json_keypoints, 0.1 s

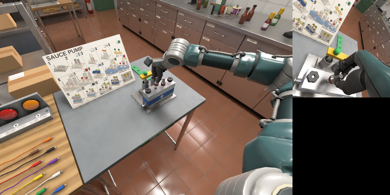R 574 -283 1029, 0 2 -100, 100 -4 0, 4, tips 15 34 124, 25 54 126, 6 51 125, -10 43 56, -22 42 51. Base. Head -23 49. Camera 125 -36 1470, 61 -25 -75, -39 -92 0
{"arm": {"points": [574.2, -285.8, 1149.5, 562.4, -282.9, 1029.5, 586.5, -283.9, 1029.5], "thumb": [14.6, 33.5, 124.4], "index": [24.7, 53.8, 125.6], "middle": [6.0, 51.4, 125.0], "ring": [-9.8, 43.2, 55.5], "little": [-21.9, 41.7, 50.9]}, "base": [0.0, 0.0, 0.000], "head": [-0.401, 0.850]}

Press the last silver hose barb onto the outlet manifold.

{"arm": {"points": [571.3, -282.6, 1146.7, 562.8, -280.9, 1026.6, 582.7, -281.7, 1026.8], "thumb": [16.7, 44.1, 121.4], "index": [22.3, 45.5, 122.3], "middle": [5.5, 49.1, 123.7], "ring": [-10.0, 42.6, 55.9], "little": [-21.5, 41.7, 50.9]}, "base": [-0.1, 0.0, 0.000], "head": [-0.401, 0.849]}
